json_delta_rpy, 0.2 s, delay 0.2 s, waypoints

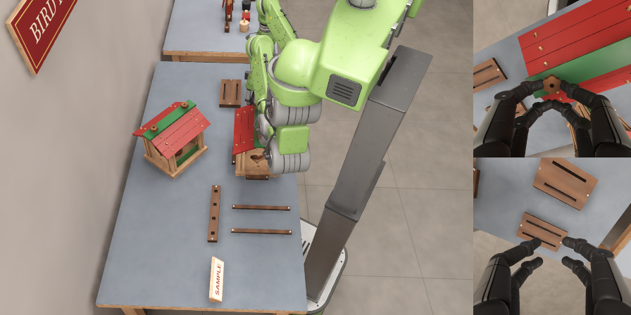R 476 -427 200, 0 0 -100, 84 -55 0, 32, tips 18 -24 146, 18 24 146, -18 24 147, -18 -24 146. L 350 -133 229, 0 0 -100, -10 99 0, 19, tips 18 17 146, 18 -18 145, -18 -4 145, -18 5 145. Base. Camera -148 843 1254, 32 -54 -78, -85 -52 1

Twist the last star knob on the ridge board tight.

{"right": {"position": {"x": -0.3, "y": 0.4, "z": 0.3}, "thumb": {"thumb_x": 0.0, "thumb_y": 0.0, "thumb_z": 0.1}, "index": {"index_x": 0.0, "index_y": -0.1, "index_z": 0.1}, "middle": {"middle_x": 0.0, "middle_y": 0.1, "middle_z": 0.0}, "ring": {"ring_x": 0.0, "ring_y": 0.4, "ring_z": -0.3}}, "left": {"position": {"x": -4.3, "y": -12.1, "z": 0.0}, "rotation": {"roll": 0.1, "pitch": 0.2, "yaw": -44.0}, "grip": 0.04, "thumb": {"thumb_x": 0.0, "thumb_y": -23.6, "thumb_z": -11.1}, "index": {"index_x": 0.0, "index_y": 33.3, "index_z": -17.5}, "middle": {"middle_x": 0.0, "middle_y": 32.2, "middle_z": -22.3}, "ring": {"ring_x": 0.0, "ring_y": -32.2, "ring_z": -22.2}}, "base": {"forward": 0.3, "left": 0.0, "turn_left": 0.0}}
